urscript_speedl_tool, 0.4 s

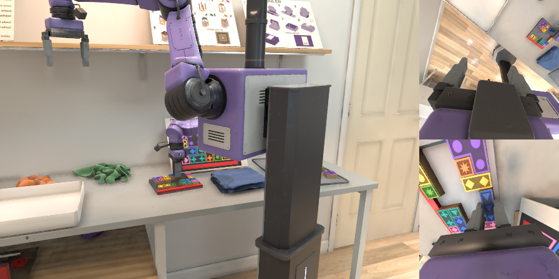R -154 492 1356, 0 100 0, -41 0 91, 24. L -429 -13 948, 0 100 0, 72 0 69, 94. Base. Camera 526, 0 23 97, 100 0 0

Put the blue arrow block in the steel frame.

speedl(in_tool([0.000, 0.002, 0.003, 0.00, 0.00, 0.00]), a=5) # right
rq_move(207) # right
speedl(in_tool([0.000, 0.000, 0.000, 0.00, 0.00, 0.00]), a=5) # left
rq_move(0) # left
set_base([0.000, 0.000, 0.000])
